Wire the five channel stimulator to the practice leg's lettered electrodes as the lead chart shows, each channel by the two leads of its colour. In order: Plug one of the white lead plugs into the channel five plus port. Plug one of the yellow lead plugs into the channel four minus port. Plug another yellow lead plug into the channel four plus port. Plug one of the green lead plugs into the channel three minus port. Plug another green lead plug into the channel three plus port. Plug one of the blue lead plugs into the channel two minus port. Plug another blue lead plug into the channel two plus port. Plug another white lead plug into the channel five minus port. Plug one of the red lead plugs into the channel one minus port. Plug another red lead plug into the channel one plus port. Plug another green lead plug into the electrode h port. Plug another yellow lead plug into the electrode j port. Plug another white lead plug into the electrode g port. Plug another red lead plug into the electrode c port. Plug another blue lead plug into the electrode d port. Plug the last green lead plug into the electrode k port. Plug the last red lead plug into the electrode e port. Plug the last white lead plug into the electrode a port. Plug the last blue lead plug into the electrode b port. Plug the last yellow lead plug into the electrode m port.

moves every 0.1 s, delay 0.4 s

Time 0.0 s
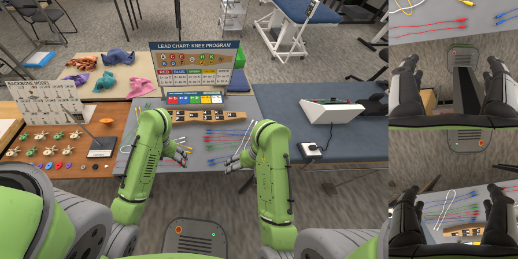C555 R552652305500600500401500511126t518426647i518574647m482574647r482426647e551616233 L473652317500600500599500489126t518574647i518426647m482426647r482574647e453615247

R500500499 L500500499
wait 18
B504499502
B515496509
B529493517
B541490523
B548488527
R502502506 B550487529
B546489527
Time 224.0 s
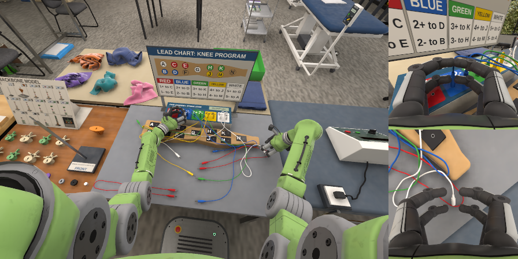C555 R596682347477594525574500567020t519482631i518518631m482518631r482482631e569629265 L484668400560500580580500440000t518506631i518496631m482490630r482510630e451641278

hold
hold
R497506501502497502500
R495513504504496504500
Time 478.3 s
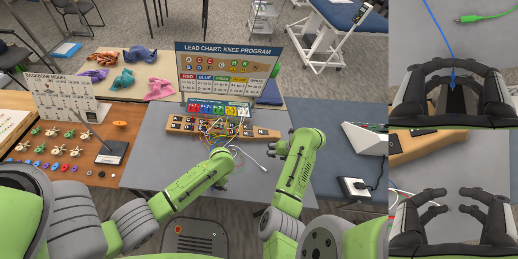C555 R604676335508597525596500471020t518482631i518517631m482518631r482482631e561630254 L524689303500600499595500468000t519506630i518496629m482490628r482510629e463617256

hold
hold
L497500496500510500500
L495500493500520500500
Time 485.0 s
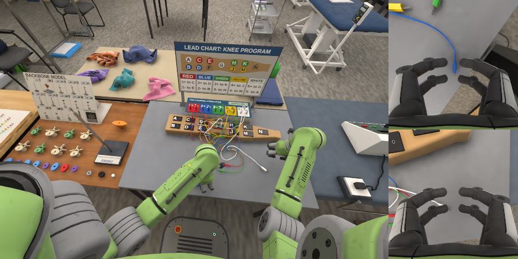C555 R602675334507597525597499476020t518482631i518517631m482518631r482482631e560630253 L510686306500600500530500405020t519518631i518482630m482482631r482517631e456623252

R484499496496465494500 L442491532
R484500496496465494500 L442492532
R485500496497465494500 L442494532501501501500
R485500495497465494500 L441495532
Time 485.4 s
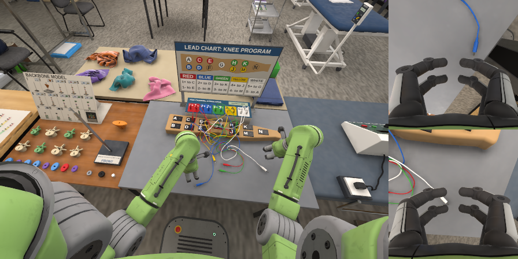C555 R597672333506597523598491515020t518482631i518517631m482518631r482482631e559630252 L492680317501600500530499405020t519518631i518482630m482482631r482517631e454621250

R484500495497465494500 L441495533
R485501496497465494500 L441496533
R485502496497465495500 L441497533
R485502496497465495500 L443498532
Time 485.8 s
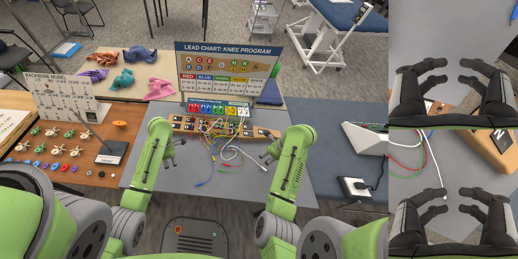C555 R590672331503598521577484562020t518482631i518517631m482518631r482482631e557631251 L468677330501600500529499404020t519518631i518482630m482482631r482517631e454621254

R485502496497465495500 L448498529
R486502496497465495500 L454499525
R486502495498465496500 L464500519
R485502495498464496500 L474501514
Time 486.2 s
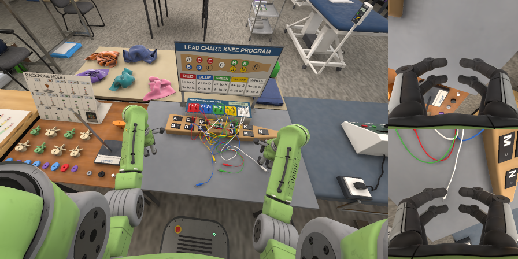C555 R584673330502598518534483592020t518482631i518517631m482518631r482482631e556632249 L444676344501600499529499404020t519518631i518482630m482482631r482517631e452621266

R486502495498464496500 L487501508
R486502496498465496500
R486503496498465496500
R486503496497465496500 L501499499
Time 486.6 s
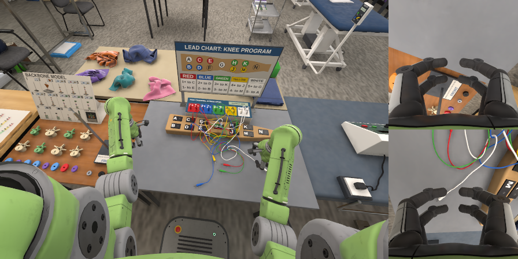C555 R578674328501599515482485597020t518482631i518517631m482518631r482482631e555633248 L426676354501600500529499404020t519518630i518482630m482482631r482517631e446619279

R486502496498465497500 L500499499500501500500
R486503496498464497500
R486504496498464497500 L500499499500500500500
R486504496498465497500
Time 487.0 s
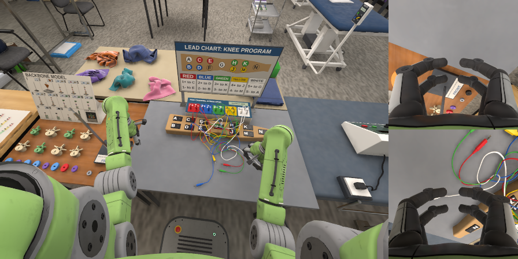C555 R571675326500599512435491575020t518482631i518517631m482518631r482482631e554635247 L424676355500600500529500404020t519518631i518482630m482482631r482517631e444619281

R486504496498465497500
R486503496498464498500
R485504496498464498500
R486504496499464498500
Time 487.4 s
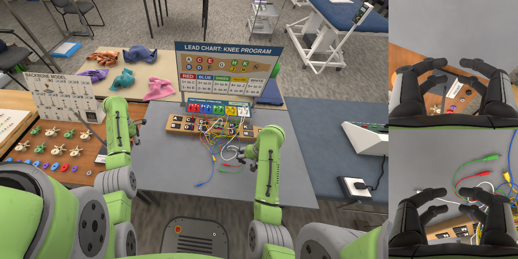C555 R565676325499600509406497533020t518482631i518517631m482518631r482482631e553636247 L424676355500600500528500404020t519518631i518482630m482482631r482517631e444619281

R486505495499465498500
R485505495498465499500
R485505496498465499500
R485505496499464499500
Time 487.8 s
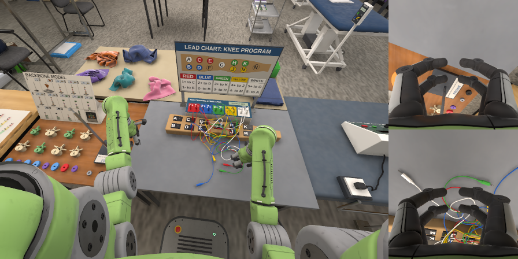C555 R559678324499600506402501480020t518482631i518517631m482518631r482482631e553637246 L424676355500600500528500404020t519518631i518482630m482482631r482517631e444619281

R485507496499464499500
R485508495498465499500
R485507496498468499500
R487508496499472500500
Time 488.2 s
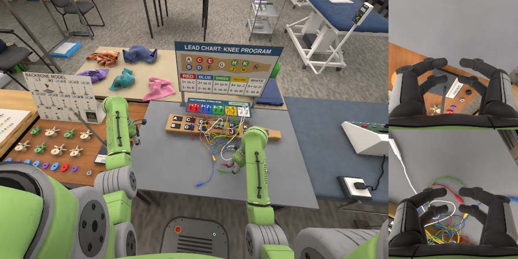C555 R553681322499600503425502434020t518482631i518517631m482518631r482482631e552639246 L424676355500600500528500404020t519518631i518482630m482482631r482517631e444619281

R489511496499480500500
R490512497500487500500
R494507498500493500500
R498502498
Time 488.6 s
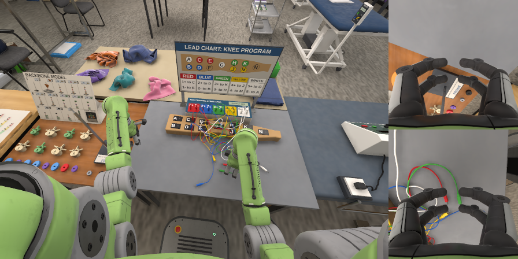C555 R546684320500600500465500406020t518482631i518517631m482518631r482482631e551640246 L424676355500600500528500404020t519518631i518482630m482482631r482517631e444619281

hold
R501500499
hold
hold
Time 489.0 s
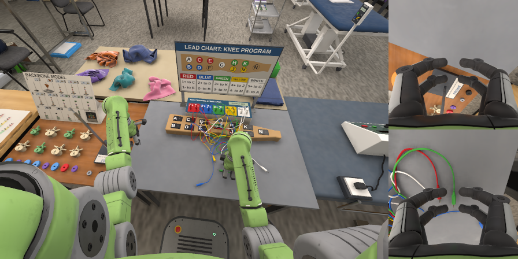C555 R543688320501600500482500402020t518482631i518517631m482518631r482482631e551642245 L424676355500600500528500404020t519518630i518482630m482482631r482517631e444619281

hold
R501500499 L501499499
hold
R501499499
R501499499
hold
R500505498500501500500
R500515496500502500500
R500520496
R500518498
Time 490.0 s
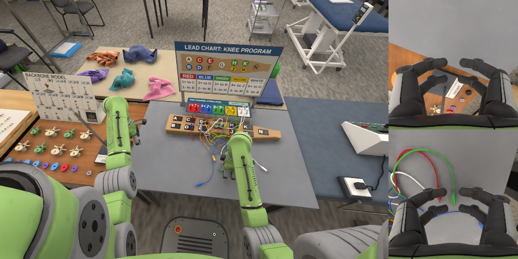C555 R543688320500600500482500402020t518482631i518517631m482518631r482482631e551642245 L424676355500600500528500404020t519518631i518482630m482482631r482517631e444619281

R500514499
R500509499
R498505500
R494504502
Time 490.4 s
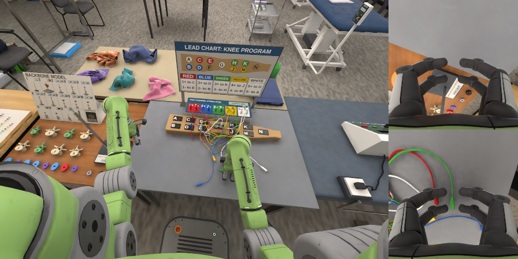C555 R543693319500600499480499402020t518482631i518517631m482518631r482482631e551643243 L424676355500600500528500404020t519518631i518482630m482482631r482517631e445619281

R494504503 L501500500
R500505500499500500500r500499502
R505504498
R506505496
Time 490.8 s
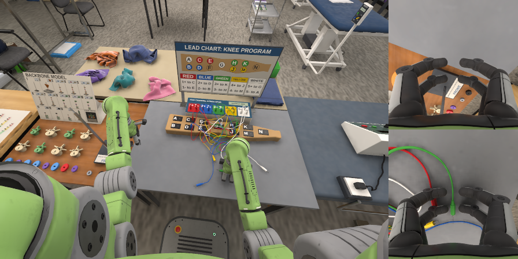C555 R543697319500600500480500402020t518482631i518517631m482518631r482483630e551644243 L424676356500600500528500404020t519518630i518482630m482482631r482517631e444619281

Rr500498502
Rr500498502
hold
R502505497
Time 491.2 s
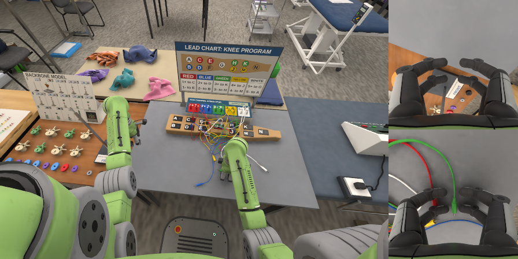C555 R542697320500600501480501402019t518483631i518517631m482518631r482484630e551644244 L424676356500600500528500404020t519518631i518482630m482482631r482517631e445619282

hold
Rr500498502
hold
hold
R507500496
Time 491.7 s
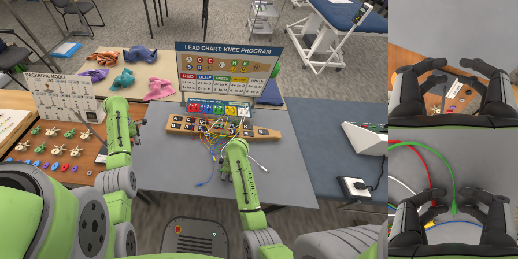C555 R543697320500600502480502402019t518482631i518517631m482518631r482483631e551644243 L424676356500600500528500404020t519518631i518482630m482482631r482517631e445619282

R513496495
R521496494
R528496494r500500499
R531499493r500501499
R528502493r500501499
R516504495r500501499
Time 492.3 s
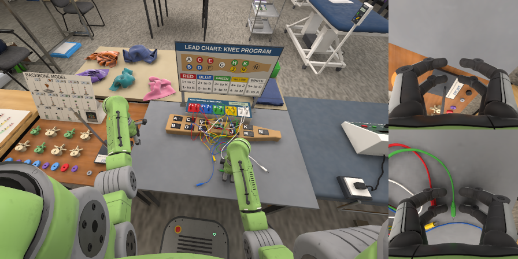C555 R545697319500600500480500402020t518482631i518517631m482518631r482481632e551644242 L424676356500600500528500404020t519518630i518482630m482482631r482517631e445619281

R502504499
R491503502
R486502502
R482501502
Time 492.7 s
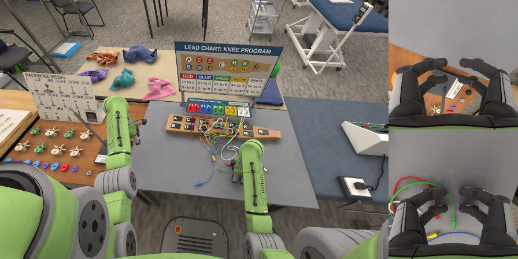C555 R556696316500600500480500402020t518482631i518517631m482518631r482482631e552644240 L424676356500600500528500404020t519518630i518482630m482482631r482517631e444619281

R480500503 L500499499
R479500504
R480500504
R480500504
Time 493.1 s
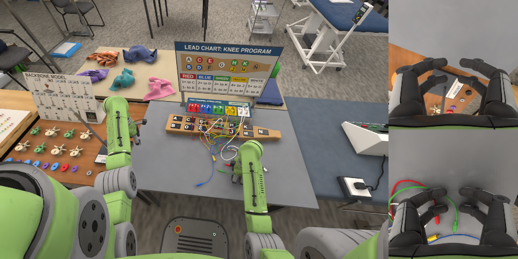C555 R555698317500600500480500402019t518482631i518517631m482518631r482482631e552644240 L424676356500600500528500404020t519518630i518482630m482482631r482517631e444619281

R481500503
R491501501
R501501499
R505502498
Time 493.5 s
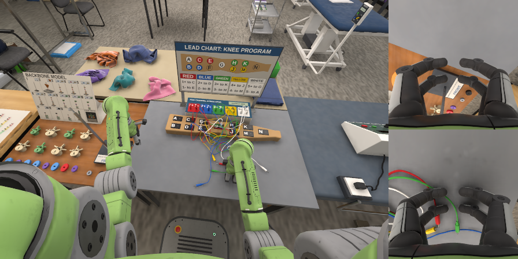C555 R546698319501600500480500402019t518482631i518517631m482518630r482482631e551644242 L424676356500600500528500404020t519518631i518482630m482482631r482517631e444619281

R504502498
R503502498
hold
hold
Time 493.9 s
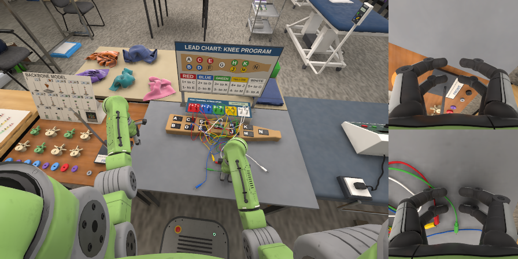C555 R542698320501600500480500402019t518482631i518517631m482518630r482483630e551644244 L424676356500600500528500404020t519518631i518482630m482482631r482517631e445619281

Ri500501500
hold
Rm500500501
hold
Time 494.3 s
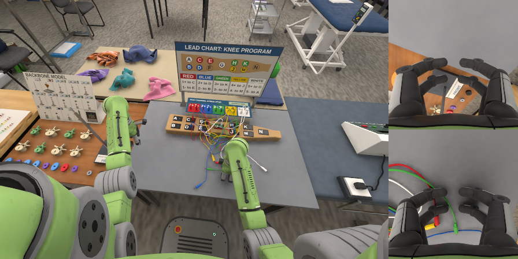C555 R543698320500600500480500402019t518483630i518517630m482517630r482483630e551644244 L424676356500600500528500404020t519518630i518482630m482482631r482517631e445619281

Ri500501501r500499501
hold
R502497498
R501490499
R497482500i500499500
R490478501
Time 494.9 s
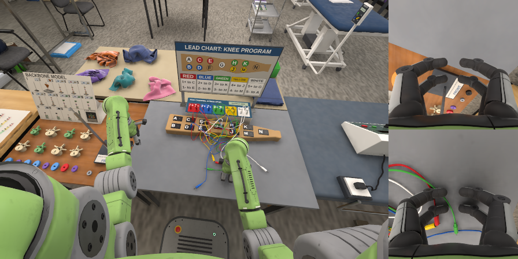C555 R543698320500600500480500402019t518483630i518518630m482517630r482483630e551644243 L424676356500600500528500404020t519518631i518482630m482482631r482517631e445619281

R479479503
R470482504500499500500
R468491504
R473499504
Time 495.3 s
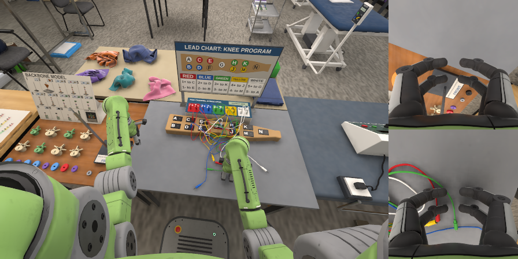C555 R542694319500600500480500402020t518482631i518518631m482518631r482482631e551643244 L424676355500600500528500404020t519518631i518482630m482482631r482517631e444619281

R485502502
R496501500
hold
hold
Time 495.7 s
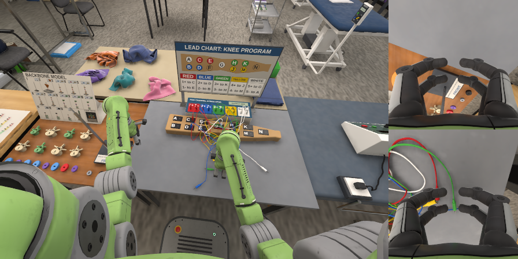C555 R531687321501600500481500402019t518482631i518517631m482518631r482482631e549641248 L424676356500600500528500404020t519518631i518482630m482482631r482517631e445619281

R500512497
R500524495500501500500
R500523495
R500515497
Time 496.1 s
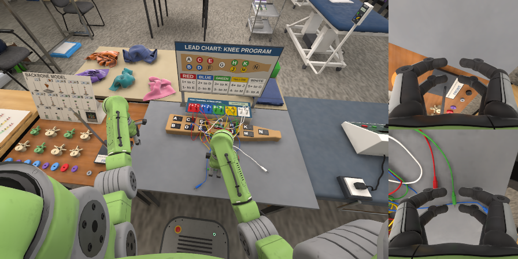C555 R527688322501600500481500402019t518482631i518517631m482518631r482482631e548641249 L424676355500600500528500404020t519518631i518482630m482482631r482517631e445619281

R501509499
R501505499
R500504499
R500503499
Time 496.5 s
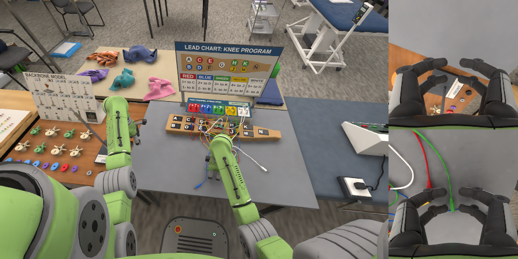C555 R527695321501600499480500402019t518482631i518517631m482518631r482482631e549642248 L424676355500600500528500404020t519518630i518482630m482482631r482517631e445619281

Rr500501500
Ri500501500
Rm500501500
hold
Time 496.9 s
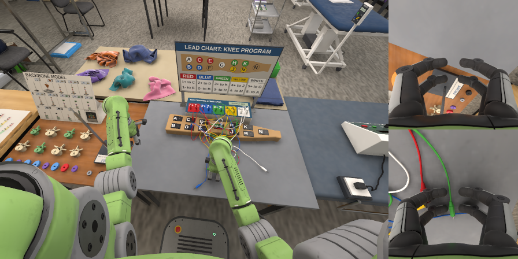C555 R527698321500600500480500402019t518483631i518517631m482517631r482482631e549643247 L424676356500600500528500404020t519518631i518482630m482482631r482517631e445619281

hold
R501502500t500505500i500495500m500496500r500505500
R501503501
Rm500496500
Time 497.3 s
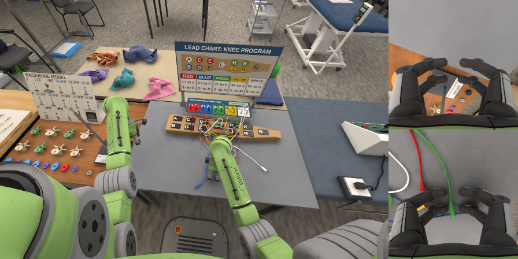C555 R527698321500600500480500402019t518483630i518517630m482517630r482483630e549643247 L424676356500600500528500404020t519518631i518482630m482482631r482517631e445619282

Rt500503501i500496501m500496501r500504501
Ri500496501m500496501r500504501
Rt500503501i500496501m500496501r500504501
Rt500503500i500495500m500501500r500499500
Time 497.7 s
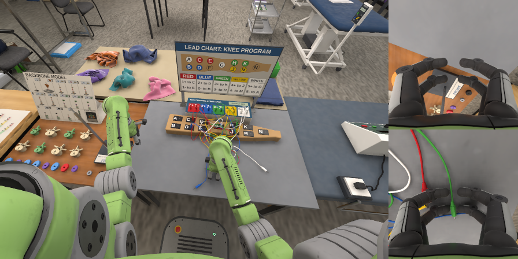C555 R527698322500600500480500402011t518487630i518514630m482515630r482487630e549643248 L424676356500600500528500404020t519518631i518482630m482482631r482517631e445619282

Rt500504500i500495500
Rt500504500i500495500
Rt500504500i500495500
Rt500504500
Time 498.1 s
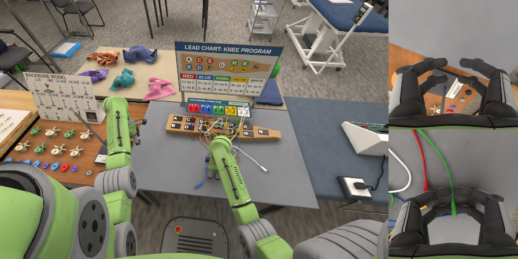C555 R527698322500600500480500402003t518490631i518509631m482512631r482489631e549643248 L424676356500600500528500404020t519518630i518482630m482482631r482517631e445619282

Rt500502498i500495497m500495498r500505498
Rt500510493i500484489m500484491r500516491
Rt500516487i500475480m500475483r500525482
Rt500518486i500473478m500474481r500526480
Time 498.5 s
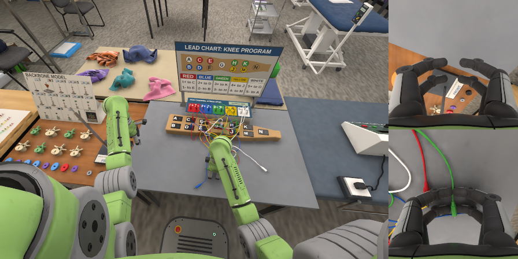C555 R527698322501600500480500402000t518493631i518507631m482513630r482488630e549643248 L424676356500600500528500404020t519518631i518482630m482482631r482517631e445619282

hold
Rt500516488i500475480r500525482
hold
hold
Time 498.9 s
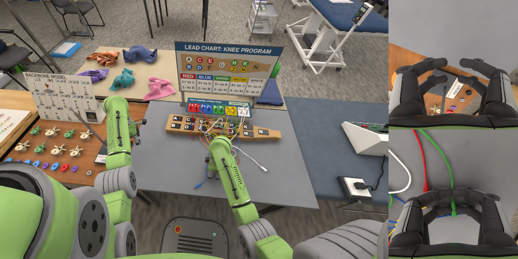C555 R527698321501600500480500402000t518495628i518504629m482510628r482491628e549643248 L424676356500600500528500404020t519518631i518482630m482482631r482517631e445619281

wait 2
R501497498
R501493498
R501485500
R502479500500501501500
R511473504500505501500
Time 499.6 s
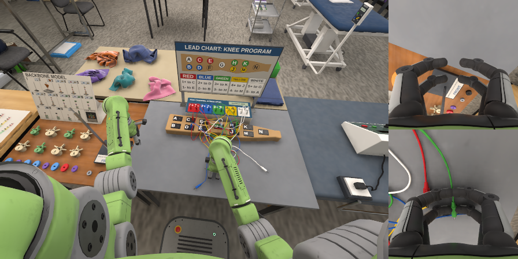C555 R527698321501600500480500402000t518495629i518504629m482510628r482491628e549643248 L424676356500600500528500404020t519518631i518482630m482482631r482517631e445619281

R522472508500510502500
R528474514499519506500e504494514
R528478518498527511500
R526482519498531515500
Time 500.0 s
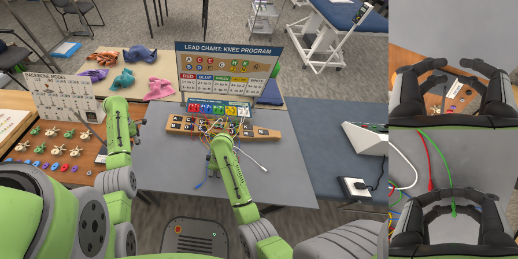C555 R528692321500600500479500402000t518495629i518504629m482510628r482491628e549642248 L424676355500600500528500404020t519518631i518482630m482482631r482517631e445619281

R523486518499532517500
R520489516499532518500
R518490516499532519500
R517491515500532520500
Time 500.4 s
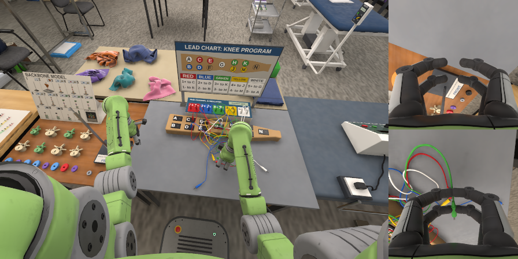C555 R539681328488599500450494414000t518495629i518504629m482510628r482491628e550639253 L424676356500600500528500404020t519518631i518482630m482482631r482517631e445619281

R517492515500532520500i500474479
R516493514499531520500
R516493514499530521500
R515494514500530522500
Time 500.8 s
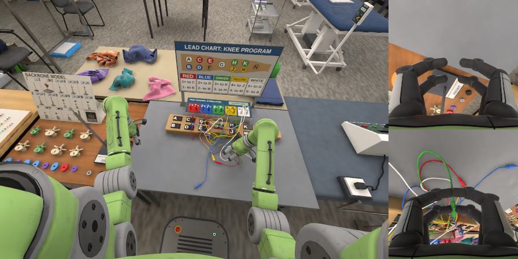C555 R546676336463593510420474446000t518495629i518504629m482510628r482491628e555636256 L424676355500600500528500404020t519518630i518482630m482482631r482517631e444619281

R515494514500530523500
R514495514499529524500
R514495514499528525500
R514496515499527526500
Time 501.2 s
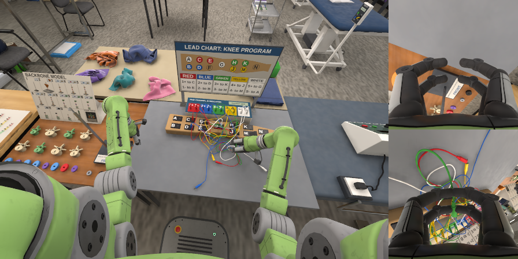C555 R552673343446579529416448484000t518495629i518504629m482510628r482491628e558637254 L424676355500600500528500404020t519518631i518482630m482482631r482517631e444619281

R513497515498526527500i500474478
R513496515498525528500
R513497515498524529500
R512497515498522530500
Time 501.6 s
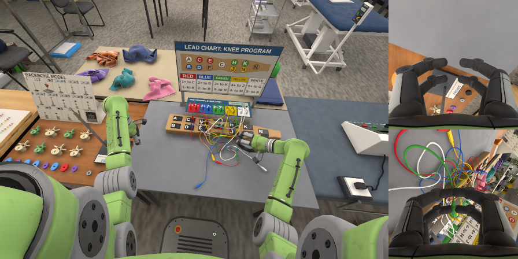C555 R558670350438558553440421517000t518495630i518505630m482510628r482491628e559638251 L424676355500600500528500404020t519518631i518482630m482482631r482517631e444619281

R512497516497521531500t500518486
R512497516497520532500
R512497517497518533500
R511497517496517533500
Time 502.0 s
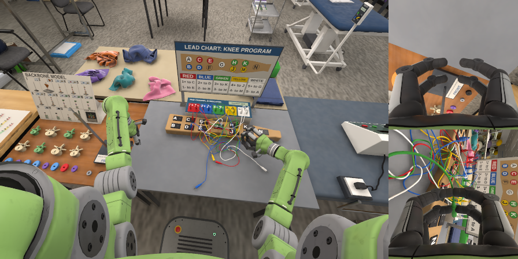C555 R564668358441535573487407534000t518495630i518505630m482510628r482491629e559640248 L424676355500600500528500404020t519518630i518482630m482482631r482517631e444619281

R511497517495516533500
R511498517495515534500
R511498518494514534500
R510498518494513534500
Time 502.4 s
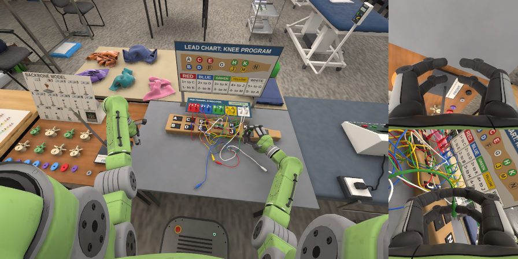C555 R570666366452514587540416536000t518495630i518505630m482510628r482491629e559641248 L424676355500600500528500404020t519518631i518482630m482482631r482517631e444619281

R511498518494512534500
R510500517494511531500i500473477
R509501517494509527500
R508503515496507520500
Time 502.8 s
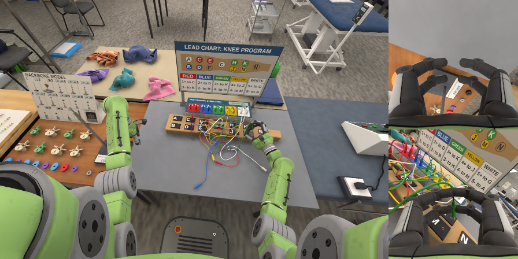C555 R576665374468502595582450528000t518495630i518505630m482510628r482491628e559642250 L424676355500600500528500404020t519518631i518482630m482482631r482517631e444619281

R507506512497505513500
R503505506
R501501501
hold
